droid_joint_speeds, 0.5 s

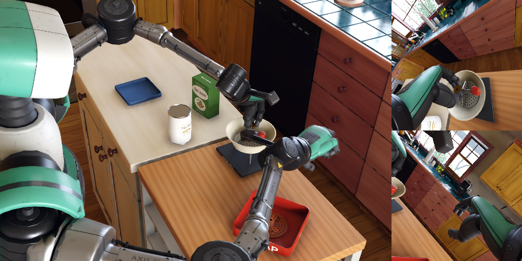R joints 88 34 -87 89 35 -35 51, 666 -7 171, 45 19 -87, 75 45 49, 43, tips 15 18 125, 24 75 125, 7 75 125, -10 40 66, -22 40 59. L joints 112 39 -115 93 64 -79 101, 593 217 117, 1 1 -100, -75 -66 -2, 14, tips 15 -34 123, 23 -62 125, 6 -64 125, -10 -43 56, -22 -42 51. Torso joints 266. Base. Camera 136 -771 922, 23 76 -61, 96 -29 0

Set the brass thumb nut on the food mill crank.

[0.00, 0.00, 0.00, 0.00, 0.00, 0.00, 0.00, 0.56, 0.000, 0.000, 0.000, 0.000, 0.000, 0.000, 0.000, 0.000, 0.000, 0.000, 0.000, 0.000, 0.000, 0.000, 0.000, 0.05, 0.42, -0.04, 0.18, 0.14, 0.88, -1.45, 1.00, 0.000, 0.000, 0.000, 0.000, 0.000, 0.000, 0.000, 0.000, 0.000, 0.000, 0.000, 0.000, 0.000, 0.000, 0.000, 0.001, 0.000, 0.000, 0.000]
